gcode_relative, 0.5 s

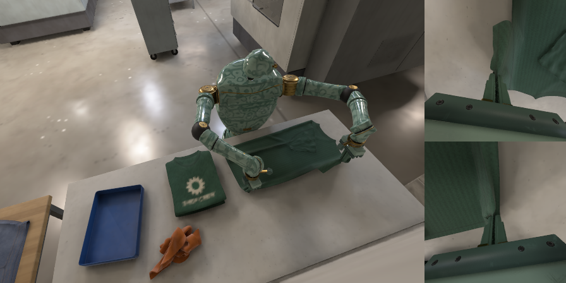R 607 -86 862, 5 1 -100, 97 24 5, 2. L 559 400 948, 8 2 -100, -100 -2 -8, 4. Base. Camera 1036 -268 1853, -61 1 -79, 11 99 -7

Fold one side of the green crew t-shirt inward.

T1 G91 G1 X-27.2 Y-7.0 Z11.9 A0.3 B-1.1 C0.0 S0.3
T2 G91 G1 X-72.0 Y-17.5 Z29.6 A-0.7 B-1.9 C8.7 S0.8
